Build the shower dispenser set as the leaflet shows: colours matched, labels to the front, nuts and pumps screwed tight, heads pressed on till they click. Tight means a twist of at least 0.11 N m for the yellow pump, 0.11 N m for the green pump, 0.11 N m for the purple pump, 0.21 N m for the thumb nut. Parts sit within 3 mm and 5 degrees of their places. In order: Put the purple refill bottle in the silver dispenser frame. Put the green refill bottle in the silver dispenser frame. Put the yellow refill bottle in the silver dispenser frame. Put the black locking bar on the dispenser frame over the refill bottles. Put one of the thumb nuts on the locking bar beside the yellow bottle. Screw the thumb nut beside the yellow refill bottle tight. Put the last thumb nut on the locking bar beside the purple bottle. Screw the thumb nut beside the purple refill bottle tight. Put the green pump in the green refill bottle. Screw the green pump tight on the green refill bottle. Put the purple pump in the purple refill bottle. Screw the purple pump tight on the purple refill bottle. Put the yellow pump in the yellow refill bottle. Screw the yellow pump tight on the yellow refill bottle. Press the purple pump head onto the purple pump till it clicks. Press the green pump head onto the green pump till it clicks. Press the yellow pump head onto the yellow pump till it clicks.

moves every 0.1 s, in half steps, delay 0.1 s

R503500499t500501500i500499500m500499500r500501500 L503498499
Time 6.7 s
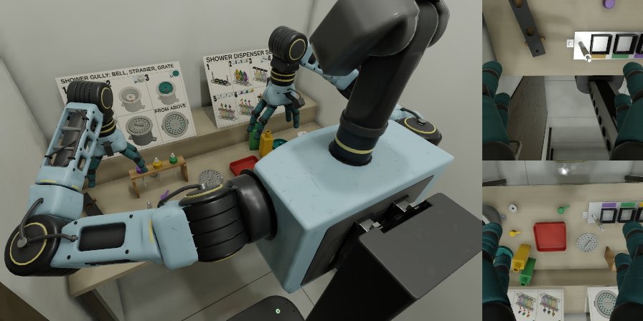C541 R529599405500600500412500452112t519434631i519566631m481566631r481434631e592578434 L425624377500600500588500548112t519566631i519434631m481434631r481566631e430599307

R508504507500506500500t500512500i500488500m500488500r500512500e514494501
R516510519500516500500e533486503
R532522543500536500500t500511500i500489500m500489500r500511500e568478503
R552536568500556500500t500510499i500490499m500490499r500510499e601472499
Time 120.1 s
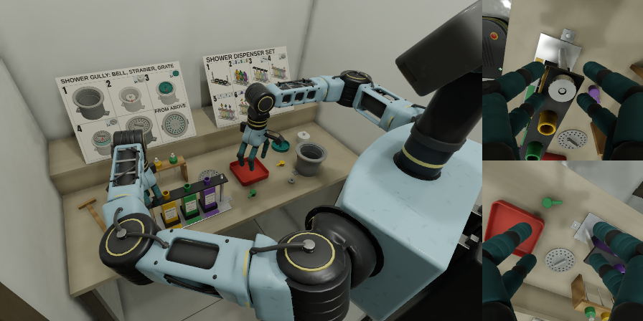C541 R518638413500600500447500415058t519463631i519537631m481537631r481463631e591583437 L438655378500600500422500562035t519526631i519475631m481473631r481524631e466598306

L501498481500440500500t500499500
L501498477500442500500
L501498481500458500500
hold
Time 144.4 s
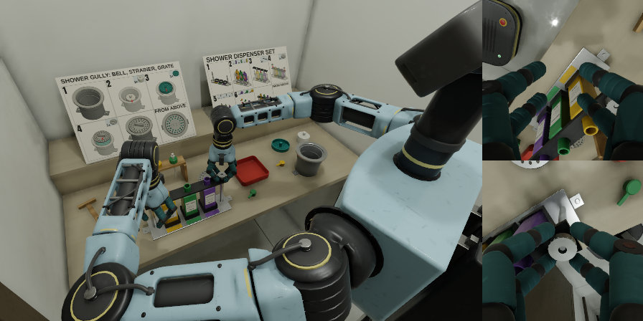C541 R493655410500600500600500501013t518485631i519515631m481514631r481485631e568589423 L451649360500600500410500543031t518523631i519476631m481475631r481524631e463597284

Rt500505500i500494500
R504496501t500505500i500494500m500495500r500505500
Rt500506500i500494500m500495500r500505500
R504498501500508500500t500506500i500499500m500495500r500500499
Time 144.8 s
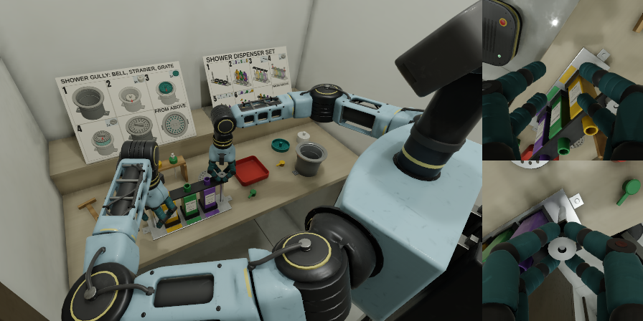C541 R493655410500600500600500501001t518491632i519509632m481509631r481490631e568589423 L451649360500600500410500543031t518523631i519476631m481475631r481524631e463597284

R503498499500550500500t500502499i500496498m500498499r500503499
R503498499500598500500t500504497i500492496m500493496r500508496e497498497
R503498499500636500500t500507496i500487494m500488494r500513495
R504498500500654500500t500509495i500486493m500487493r500513494
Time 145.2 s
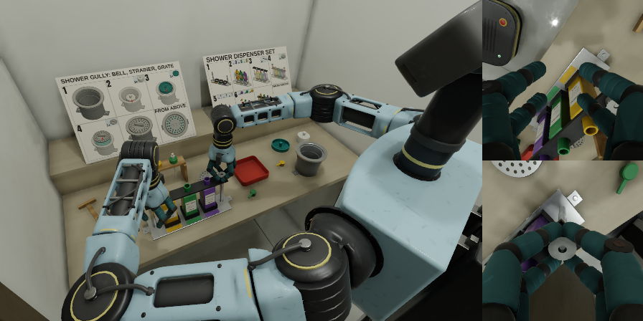C541 R493655410500600500596500472000t519493631i519506631m481508631r481492631e568589423 L451649360500600500410500543031t518523631i519476631m481475631r481524631e463597284

R504498500500662500500m500487494
R504498501500666500500r500511495e499504497
R504498501500666500500
R504496501500668500500t500508497
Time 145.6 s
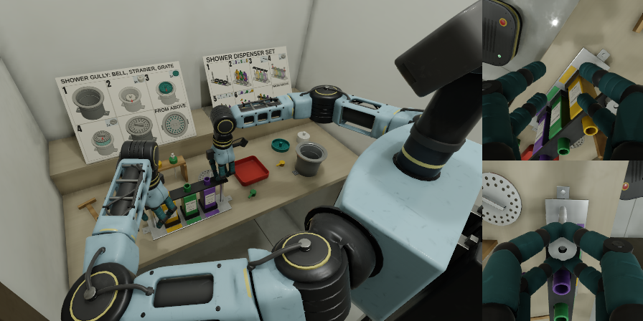C541 R493655410500600500542500409000t519494630i519505631m481507631r481494630e568590423 L451649360500600500410500543031t518523631i519476631m481475631r481524631e463597284

R504496501500666500500e495500496
R504496500500668500500
R504498500500666500500
R504498500500668500500
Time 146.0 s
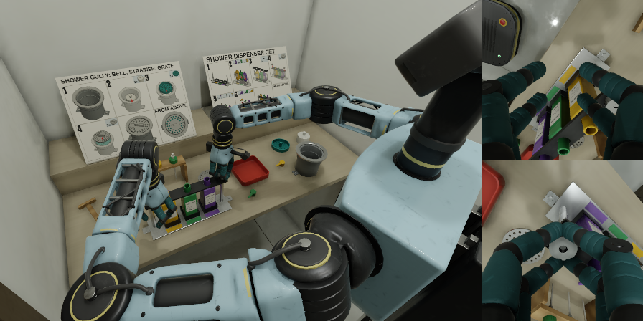C541 R493655410500600500456500410000t519494631i519505631m481507630r481495630e568590423 L451649360500600500410500543031t518523631i519476631m481475631r481524631e463597284

R504498501500666500500e497504497
R504498501500666500500
R504496501500666500500
R504496501500668500500e501506498
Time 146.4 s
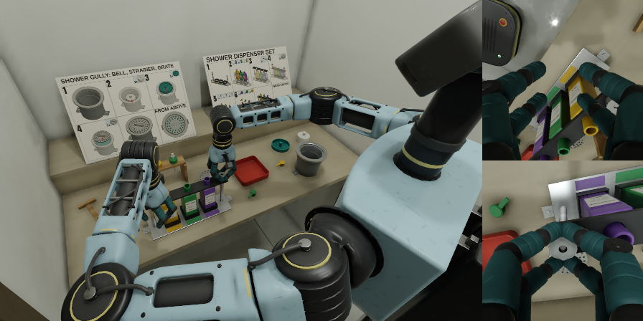C541 R493655410501600500403501477000t519494631i519505631m481507630r481495630e568591423 L451649360500600500410500543031t518523631i519476631m481475631r481524631e463597284

R504498501500668500500
R504498501502668501500e501504498
R504498501502666501500
R504496501502666501500
